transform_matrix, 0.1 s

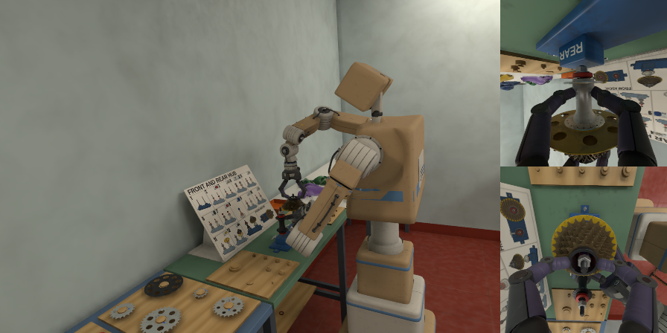R 404 -56 968, 1 0 -100, -100 2 -1, 37, tips 0 -27 130, 0 26 130. L 400 -53 887, 69 -59 -42, 66 75 0, 17, tips 0 17 145, 0 -17 145. Base. Camera -199 1174 1426, 54 -81 -20, -84 -53 -11
right matrix: -0.023 -1.000 0.006 0.404 -1.000 0.023 0.000 -0.056 0.000 -0.006 -1.000 0.968; gripper: 0.037; thumb: 0.000 -0.027 0.130; index: 0.000 0.026 0.130
left matrix: -0.313 0.656 0.687 0.400 0.277 0.755 -0.595 -0.053 -0.908 0.004 -0.418 0.887; gripper: 0.017; thumb: 0.000 0.017 0.145; index: 0.000 -0.017 0.145
base: 0.000 0.000 0.000

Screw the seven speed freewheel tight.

right matrix: -0.506 -0.863 0.004 0.403 -0.863 0.506 -0.002 -0.056 -0.001 -0.005 -1.000 0.968; gripper: 0.022; thumb: 0.000 -0.012 0.123; index: 0.000 0.004 0.119
left matrix: -0.313 0.655 0.687 0.400 0.279 0.755 -0.593 -0.052 -0.908 0.006 -0.419 0.887; gripper: 0.003; thumb: 0.000 -0.012 0.129; index: 0.000 0.026 0.117
